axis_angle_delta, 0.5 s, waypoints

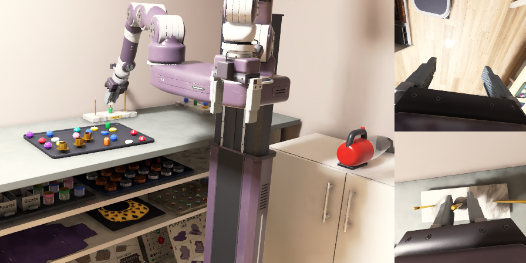R -97 -771 86, 3 -54 -84, -100 -5 0, 29. L 323 363 309, 0 0 -100, 0 100 0, 94. Base. Camera 1077 1025 534, -67 -69 -26, -72 69 5

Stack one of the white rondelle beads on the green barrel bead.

right position: 0.0 0.1 -1.3; rotation: -0.87 0.40 -0.27 0.2; gripper: 2.0
left position: 0.0 0.0 0.0; rotation: -0.80 0.60 0.03 0.1
base: 0.0 0.0 0.0
